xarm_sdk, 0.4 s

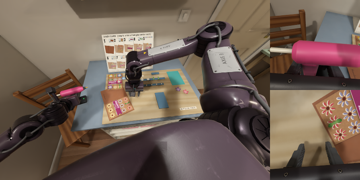R 435 -154 56, 0 0 -100, 37 93 0, 47. L 529 207 136, 83 -3 -55, -4 -100 0, 47. Base. Head -23 55. Camera 122 -27 599, 53 -22 -82, -38 -92 0
right.set_servo_cartesian([435.0, -154.1, 56.4, -179.8, 0.3, 158.5])
right.set_gripper_position(364)
left.set_servo_cartesian([528.8, 206.9, 135.7, -179.8, -56.7, -2.4])
left.set_gripper_position(365)
base.move(0.0, 0.0, 0.0)
head.move(-22.6, 55.0)

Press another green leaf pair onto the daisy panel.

right.set_servo_cartesian([452.8, -206.1, 61.3, -179.8, 0.1, 141.4])
left.set_servo_cartesian([528.3, 206.9, 136.1, -179.7, -56.7, -2.4])
left.set_gripper_position(358)
base.move(-0.1, -0.2, 0.0)
